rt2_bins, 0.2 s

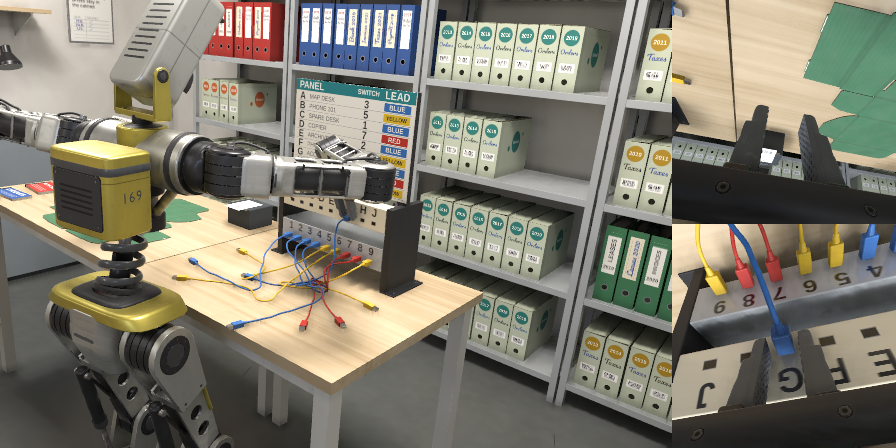R 543 -229 202, 45 -8 -89, 17 98 0, 26. L 379 379 185, 49 -9 -87, 18 98 0, 29. Base. Camera -805 -940 647, 84 46 -30, 50 -86 7

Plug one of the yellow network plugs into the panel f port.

0 122 128 140 128 128 125 195 128 128 128 128 128 128 188 128 128 128
